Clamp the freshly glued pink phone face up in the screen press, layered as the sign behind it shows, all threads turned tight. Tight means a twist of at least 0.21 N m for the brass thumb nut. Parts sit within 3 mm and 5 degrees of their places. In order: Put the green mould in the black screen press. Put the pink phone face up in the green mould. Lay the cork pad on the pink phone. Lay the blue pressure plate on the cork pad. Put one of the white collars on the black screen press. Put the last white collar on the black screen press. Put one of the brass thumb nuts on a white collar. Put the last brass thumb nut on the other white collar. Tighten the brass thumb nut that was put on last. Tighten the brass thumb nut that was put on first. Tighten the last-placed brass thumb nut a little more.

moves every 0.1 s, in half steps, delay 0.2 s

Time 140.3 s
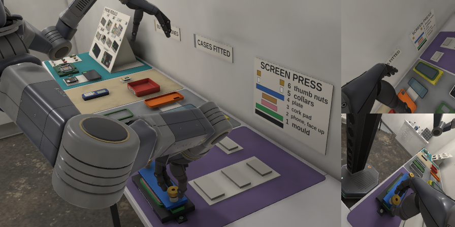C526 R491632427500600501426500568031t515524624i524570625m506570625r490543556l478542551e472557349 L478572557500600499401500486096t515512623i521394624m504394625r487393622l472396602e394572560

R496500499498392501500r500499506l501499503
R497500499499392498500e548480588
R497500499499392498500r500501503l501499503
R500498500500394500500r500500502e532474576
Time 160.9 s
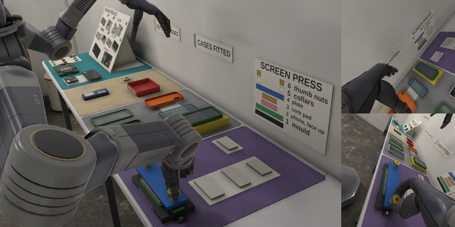C526 R491633427500600499497501600020t513530624i524565625m506564624r490543556l478542551e461555339 L477572557500600499401500486096t515512623i521394624m504394625r487393622l472396602e394572560

R498498501500446500500t501498500i500503500m500503500r500499500
R498500501500416500500t500497500i500503500m500504500
R498500501500400500500t500496500i500504500m500504500e570514556
R498498501500394500500m500502500
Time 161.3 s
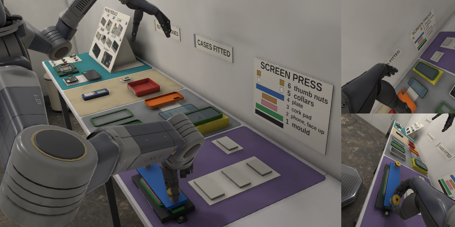C526 R491633427500600500478500598026t514526624i524567625m506567625r490541557l478542551e461556339 L477572557500600499401500486096t515512623i521394624m504394625r487393622l472396602e394572560

R498498501500392500500r500500502l500499501e581496579
R498498501500392500500t501499500m500501500r500498503l501498503
R498498501499392498500i499500500r500499505l501497504e571484593
R497500499499392498500l501499505
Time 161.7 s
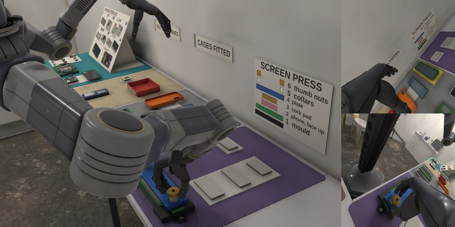C526 R491633427500600500414500551032t514523624i525571625m506569625r490541557l478541552e477558353 L478572557500600499401500486096t515512623i521394624m504394625r487393622l472396602e394572560

R497500499498392501500m500501501r500500503e548482588
R497498499498392501500r500500502l500500502e541476586
R498498501500392500500r500500502l500500502
R498498501500398500500r500500502e522480564
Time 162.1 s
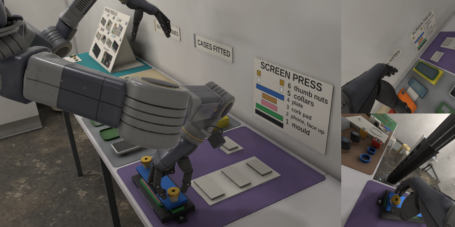C526 R491633427500600500404500471033t514523624i524571625m506571625r490540562l479539557e489554372 L477572557500600499401500486096t515512623i521394624m504394625r487393622l472396602e394572560

R497500499500406500500r500500502l500500502
R499500498500432500500r500500502e510478532
R497500499500470500500
hold
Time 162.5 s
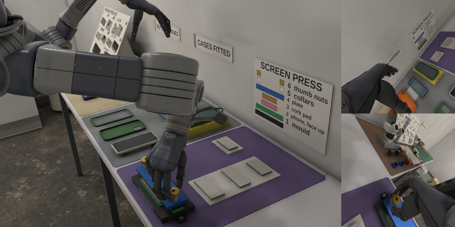C526 R491633428500600500450500414033t514523624i524571625m506571626r490540565l478539559e495549385 L477572557500600499401500486096t515512623i521394624m504394625r487393622l472396602e394572560

hold
Rt501507501i500495500m500494500
Rt501509501
Rt500505500i500495500m500494500
Rt500500499i500495500m500499500
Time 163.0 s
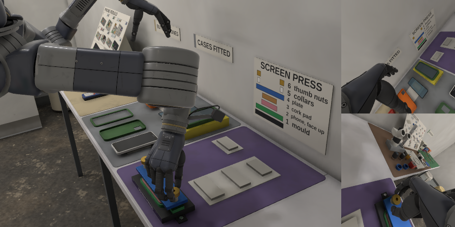C526 R491633428500600500456500410031t515524624i524570625m506570626r490540566l478539560e495547387 L477572557500600499401500486096t515512623i521394624m504394625r487393622l472396602e394572560

Rt500508498i500496499m500496498
Rt501519494i499492497m500491496r500501498l501500498
Rt503529490i498488496m500487495r500500497
Rt503529489i498487496m499486494r500500497l501500497
R497498499500512500500m499486494r500500497
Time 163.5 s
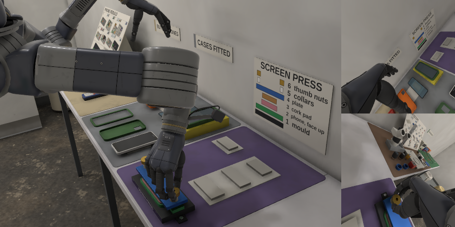C526 R491633427500600500455500411021t515529624i524565625m506565625r490540565l479539559e495547387 L477572557500600499401500486096t515512623i521394624m504394625r487393622l472396602e394572560

R497498499500534500500r500500497l501500497
R497498499500556500500r500500497
R497498497500574500500r500500497l500500498e489518464
R497498497502586499500r500501497l500500498
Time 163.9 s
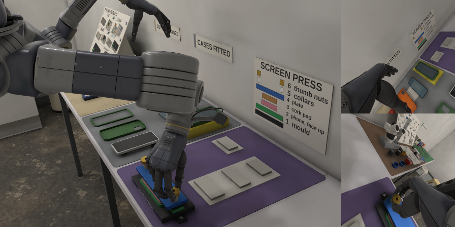C526 R491633428500600500440499420020t515531624i524565625m506565625r490540561l479539555e495549386 L477572557500600499401500486096t515512623i521394624m504394625r487393622l472396602e394572560

R497498499500588500500e479518446
R496498499500586500500l500501498
R496498499500580500500r499501498e471516442
R496498499502572499500
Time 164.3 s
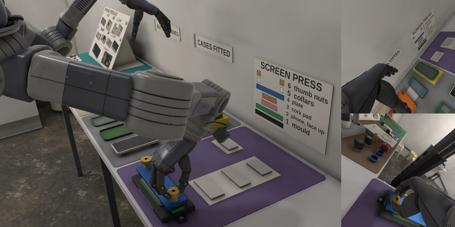C526 R491633427500600500404500472020t515530624i524565625m506565625r491541558l479539553e491553376 L478572557500600499401500486096t515512623i521394624m504394625r487393622l472396602e394572560

R496498501502564499500e472508452
R496498501500558500500t505528489r500502499l500501499
R496498501500556500500
R496498501502556499500t507527490e465508456
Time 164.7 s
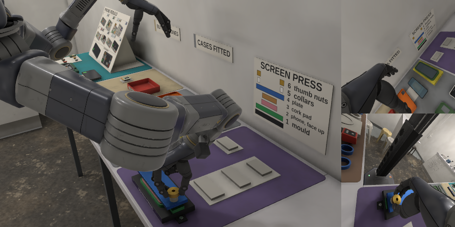C526 R491633427500600500403500525019t513531624i525564625m506565625r490541556l479540552e485556363 L478572557500600499401500486096t515512623i521394624m504394625r487393622l472396602e394572561

R497498503502558499500
R497498503499558498500
R497498503499556498500t509526490m500487495l500501500e460502458
R497498503502558499500
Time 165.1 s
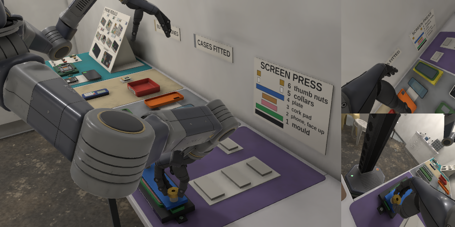C526 R491633427499600500423500564019t512531624i525564625m506565625r490543556l478541551e477558353 L478572557500600499401500486096t515512623i521394624m504394625r487393622l472396602e394572560

R497498503502558499500e460498464
R497498503499558498500t510525491i497489496m500488495
R499498503499558498500t511525491
R499498504500558500500t512525491
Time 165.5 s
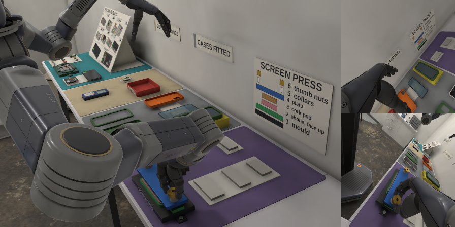C526 R491633427499600500457500590019t511531624i525563625m506565625r490543556l478542551e467558344 L478572557500600499401500486096t515512623i521394624m504394625r487393622l472396602e394572560

R501496504499558498500t514524491e474480477
R496496501501544497500t514524491m499491496e484474484
R494498502502522499500
Rt516524491m499492497
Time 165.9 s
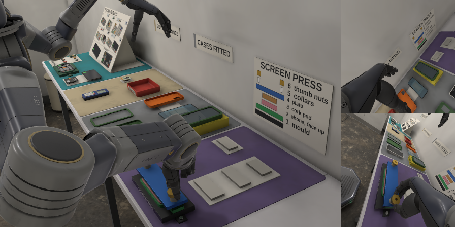C526 R491633427500600500499500600018t510531624i525564625m507563624r490543556l478542551e460556338 L478572557500600499401500486096t515512623i521394624m504394625r487393622l472396602e394572560

R492496502
hold
Rt509512497i498494498m500496499
R492498502t499500500i500499500m500501500
Rt500498500i500501500m500502500
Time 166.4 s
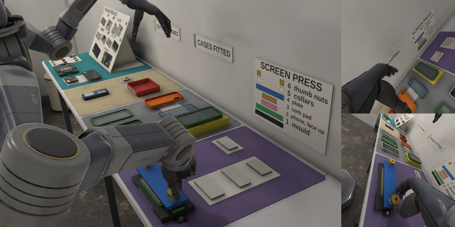C526 R492633427499600501505499600017t510531624i525564625m506562624r490543556l478542551e459554337 L478572557500600499401500486096t515512623i521394624m504394625r487393622l472396602e394572560

Rt501498500i500503500m500503500
R496500499497480499500t502497500i500504500m500504500
R496500499497444499500t504493500i500507500m500507500r500499502l500499501
R497500499499416498500t506492500i499505500r500496504l501498504
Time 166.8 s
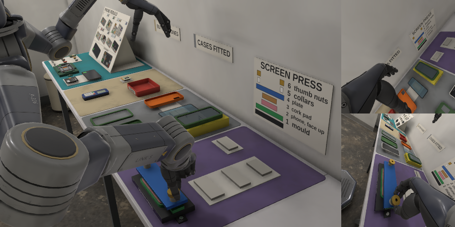C526 R491633427499600501503500600023t508527624i525566625m506565624r490543556l478542551e459554337 L477572557500600499401500486096t515512623i521394624m504394625r487393622l472396602e394572561

R500500500500402500500t505495500r500499505l500499503e567514554
R500500500500396500500t503499501m501502501r500499503l501499505
R498498501500394500500r500501504l500500503e581494579
R496498499498398501500t501501500r500501504l500500503
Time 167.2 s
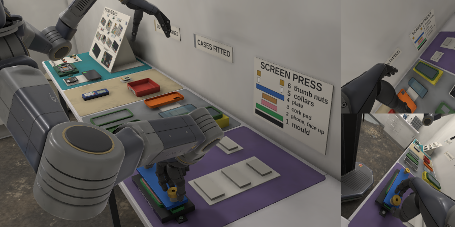C526 R491633427500600500442500581036t514520624i524572625m506571624r490541560l478541554e468558345 L478572557500600499401500486096t515512623i521394624m504394625r487393622l472396602e394572560

R497498499500406500500r500501503e562484579
R497498499500432500500r500500502
R497498499500470500500l501500501
Rr500499501
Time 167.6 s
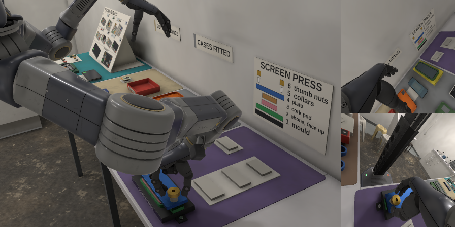C526 R491633428499600500402499521036t515521624i524572625m507572625r490542564l478540558e483556361 L478572557500600499401500486096t515512623i521394624m504394625r487393622l472396602e394572560

R499500498r500499501l500499501
Rt500508500i500493500m500492500l500499501
Rt500502500i499500500m500499500
Rt501511498i499496499m500495498r500500498l501500499
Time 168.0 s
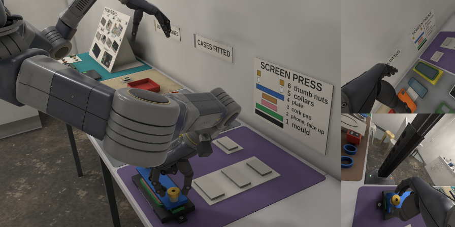C526 R491633427499600500401499514035t515522624i524572625m507572625r490541566l478540559e485555364 L477572557500600499401500486096t515512623i521394624m504394625r487393622l472396602e394572560

Rt500504500i500496500m500495500r500500501l501500500
Rt500499501m500496501r500500501
Rt500501500i500501500m500501500
R497500499499500498500t501513497i499498499m499497498r500500498l500500499
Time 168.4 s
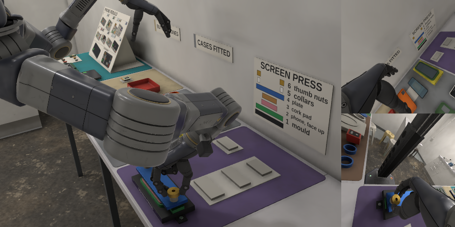C526 R491633428499600500401499515024t515527624i524567625m507566625r490540566l479539559e485555365 L478572557500600499401500486096t515512623i521394624m504394625r487393622l472396602e394572560

Rt502524492i499493498m499492496r500500497l500500497
Rt503526490i499489497m499489495r500500497
Rr500500497l501500497
R496498499500512500500t502525491i498487497m500488496r500500497
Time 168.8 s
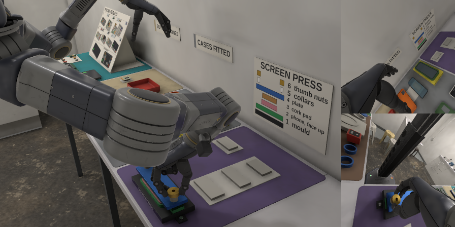C526 R491633427500600500401500515021t515530624i524566625m506565624r490540564l479539557e485555364 L478572557500600499401500486096t515512623i521394624m504394625r487393622l472396602e394572560

R496498499500532500500i498487496r500500497l500501498
R496498499500546500500r500500497l500500498
R496498499500550500500t505525490l500500498e471506461
R496498501502552499500r500501497l500501498
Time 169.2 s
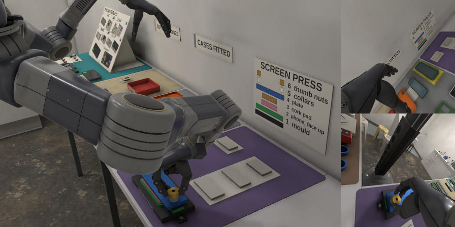C526 R491633427500600500405500530019t513530624i524565625m506564624r490540560l479540554e484556362 L477572557500600499401500486096t515512623i521394624m504394625r487393622l472396602e394572560

R496498501502552499500e467506462
R496498501500550500500t510525491l500501499
R496498499500550500500t512525491r499501499l500501499
R496498501500552500500e464500465
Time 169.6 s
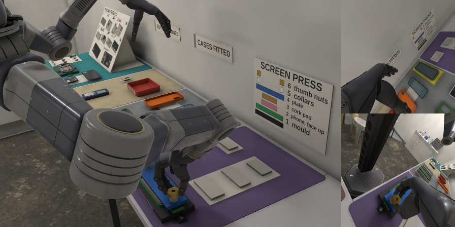C526 R491633427500600500423500564017t509531623i524564624m506564624r491541557l479541552e476558353 L478572557500600499401500486096t515512623i521394624m504394625r487393622l472396602e394572560

R497498499500552500500t515525490m500488495r500501499
R496498499500540500500t517525491m500490496r500501499
R496498499502520499500
Rt519525491i496489497r500501499
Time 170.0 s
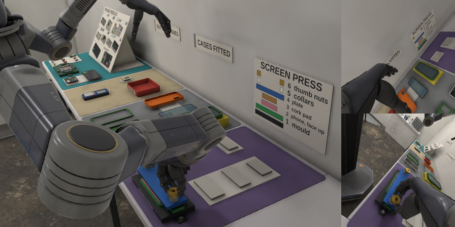C526 R491633428500600500452500588015t506533622i525564624m506562624r490542556l478542551e469558345 L478572557500600499401500486096t515512623i521394624m504394625r487393622l472396602e394572560

R493498498
R489498497498500501500t518523491i497487496m499495498
hold
Rt517521492i498487496m500497499
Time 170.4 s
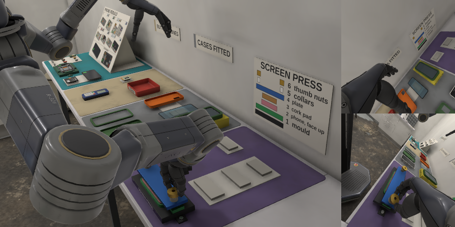C526 R492633428500600501457499590013t510534623i523565625m506559623r490543556l478542551e466559344 L478572557500600499401500486096t515512623i521394624m504394625r487393622l472396602e394572560

Rt509511497i499493498m500499499
Rt500501500i501500500m501500500
Rt500499500i500502500m500501500
Rt501498500i500503500m500503500
Rt503497500i500504500m500504500
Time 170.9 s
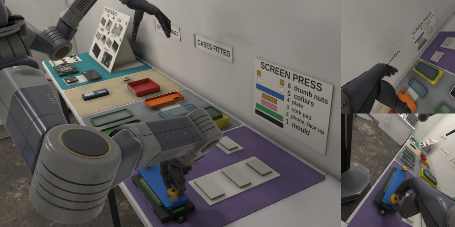C526 R492633428500600501457500590015t508532623i523566625m506559623r490543556l478542551e466558344 L478572557500600499401500486096t515512623i521394624m504394625r487393622l472396602e393572560

Rt505491500i500508500m500510500r500499502l500499501
Rt508489500m501513501r500497503l500500503
Rt509490501i500503501m501511502r500498506l500499503
Rt504496501m500505502r500499504l501497504
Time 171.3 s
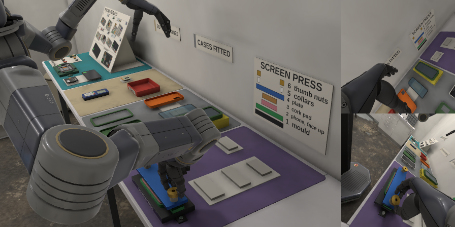C526 R491633428500600500457500590027t508526623i523571625m506565623r490543556l478542551e466558343 L477572557500600499401500486096t515512623i521394624m504394625r487393622l472396602e394572560

Rt501500501l501498505
R499492498500492500500m500499500r500500502
R499478498500482500500r500500502e518486509
R497474503500464500500r500500502l500500502e534482523
